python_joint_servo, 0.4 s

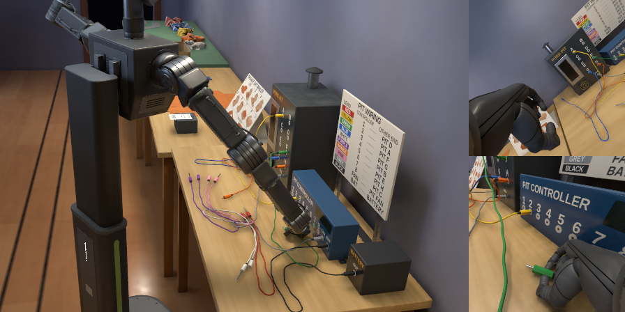R joints 17 53 -64 42 -4 37 98, 393 -439 0, 2 50 -86, 100 -3 0, 2, tips 14 27 90, 15 47 91, 6 37 54, -8 34 49, -18 34 44. L joints 25 107 -53 135 21 -6 64, 401 298 353, 29 -17 -94, -82 47 -34, 13, tips 14 -22 90, 14 -58 92, 5 -37 62, -8 -34 55, -18 -33 50. Torso joints 931. Base. Camera -832 -1374 994, 64 65 -42, 73 -68 5
right.servo_j([0.293, 0.931, -1.118, 0.740, -0.069, 0.639, 1.717])
right.gripper.move(0.002)
right.move_thumb(0.014, 0.027, 0.090)
right.move_index(0.015, 0.047, 0.091)
right.move_middle(0.006, 0.037, 0.054)
right.move_ring(-0.008, 0.034, 0.049)
right.move_little(-0.018, 0.034, 0.044)
left.servo_j([0.428, 1.861, -0.933, 2.358, 0.364, -0.112, 1.110])
left.gripper.move(0.013)
left.move_thumb(0.014, -0.022, 0.090)
left.move_index(0.014, -0.058, 0.092)
left.move_middle(0.005, -0.037, 0.062)
left.move_ring(-0.008, -0.034, 0.055)
left.move_little(-0.018, -0.033, 0.050)
torso.move(0.931)
base.move(0.000, 0.000, 0.000)

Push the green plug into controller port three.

right.servo_j([0.054, 1.099, -0.907, 1.135, 0.210, 0.349, 1.770])
right.gripper.move(0.000)
right.move_thumb(0.016, 0.045, 0.081)
right.move_index(0.018, 0.033, 0.081)
right.move_middle(0.006, 0.038, 0.053)
right.move_ring(-0.008, 0.034, 0.048)
right.move_little(-0.018, 0.035, 0.043)
left.servo_j([0.430, 1.861, -0.934, 2.358, 0.363, -0.111, 1.110])
left.move_thumb(0.014, -0.021, 0.090)
left.move_middle(0.005, -0.036, 0.062)
